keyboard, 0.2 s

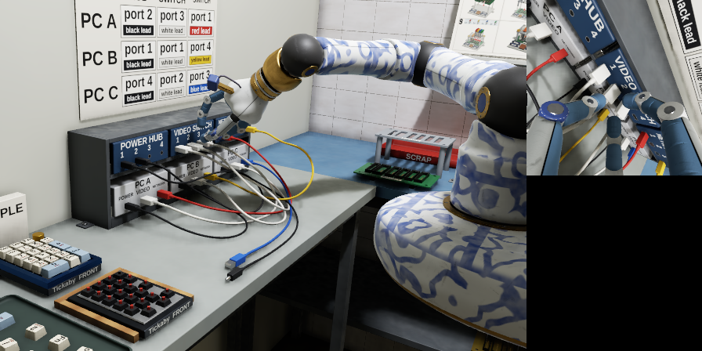R -95 229 1033, -66 65 37, 14 -38 92, 24, tips 0 -20 147, 17 10 147, -18 10 146. Base. Camera 383, 2 29 96, 100 -6 0

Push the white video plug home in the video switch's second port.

> a4 f8 w5 k2 l4 x8 thumb 0 1 0 middle 1 -1 0
